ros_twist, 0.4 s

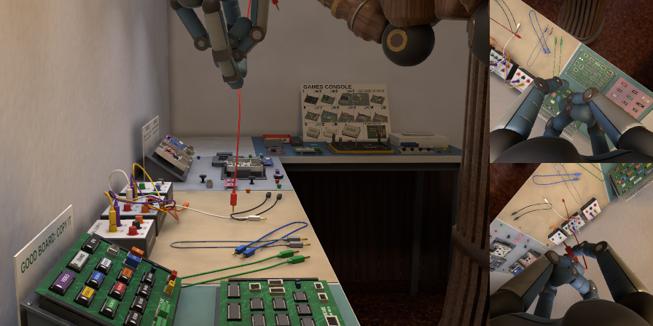R 437 -87 526, 42 3 -91, 90 8 42, 0, tips 0 20 148, 15 0 176, 0 -24 107, -12 0 176. L 542 365 366, -23 -29 -93, -95 25 15, 0, tips 0 -20 150, 20 0 179, 0 24 108, -20 0 179. Base. Camera 581 1174 383, -6 -98 -18, -100 6 0

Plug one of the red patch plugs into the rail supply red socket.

right_twist: {linear: {x: -0.022, y: 0.044, z: -0.050}, angular: {x: 0.00, y: 0.04, z: -0.18}}
right_gripper: {position: 0.000}
right_thumb: {thumb_x: 0.000, thumb_y: 0.000, thumb_z: 0.000}
right_index: {index_x: 0.000, index_y: 0.000, index_z: 0.000}
right_middle: {middle_x: 0.000, middle_y: 0.000, middle_z: 0.000}
right_ring: {ring_x: 0.000, ring_y: 0.000, ring_z: 0.000}
left_twist: {linear: {x: 0.000, y: -0.001, z: 0.000}, angular: {x: 0.00, y: 0.00, z: 0.00}}
left_gripper: {position: 0.000}
left_thumb: {thumb_x: 0.000, thumb_y: 0.001, thumb_z: -0.005}
left_index: {index_x: 0.000, index_y: 0.000, index_z: 0.000}
left_middle: {middle_x: 0.000, middle_y: 0.000, middle_z: 0.000}
left_ring: {ring_x: 0.000, ring_y: 0.000, ring_z: 0.000}
cmd_vel: {linear: {x: 0.000, y: 0.000}, angular: {z: 0.000}}
